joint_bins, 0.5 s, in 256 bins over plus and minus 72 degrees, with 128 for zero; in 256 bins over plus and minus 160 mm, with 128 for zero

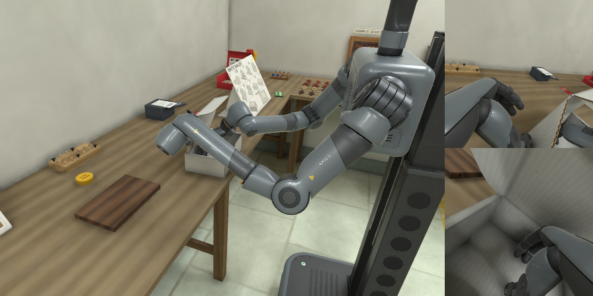R joints 26 19 -45 98 3 -78 55, 581 -39 799, 0 1 -100, 100 0 0, 45, tips 16 16 124, 26 77 125, 6 78 125, -15 78 121. L joints 28 20 -4 90 69 -69 19, 645 96 924, -19 -79 -59, -97 25 -3, 41, tips 15 -19 123, 26 -77 125, 6 -76 124, -15 -77 121. Torso joints 624. Base. Camera 225 941 1395, 27 -84 -47, -95 -31 2

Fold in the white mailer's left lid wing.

128 128 128 128 128 128 128 116 129 129 128 128 128 128 128 126 128 128 128 128 132 122 124 122 128 127 142 122 129 129 128 128 128 128 128 128 128 128 128 128 128 128 128 128
